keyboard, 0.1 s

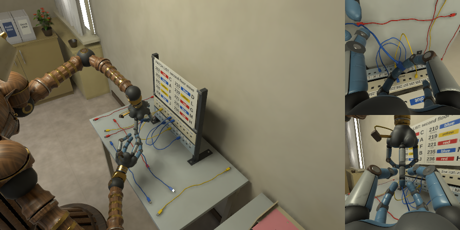R -211 1024 971, 25 -31 92, 74 67 2, 45, tips 0 -32 179, 32 0 179, 0 33 179, -33 0 179. L -172 1011 1116, 9 95 30, -96 0 26, 9, tips 0 15 161, 116 0 177, 0 -14 161, -115 0 177. Base. Camera 2049, 1 65 76, 100 -2 0

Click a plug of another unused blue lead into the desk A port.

R> d4 r2 w15 x9 thumb 0 3 0 index -2 0 0 middle 0 -3 0 ring 2 0 0 L> a2 f3 s7 x9
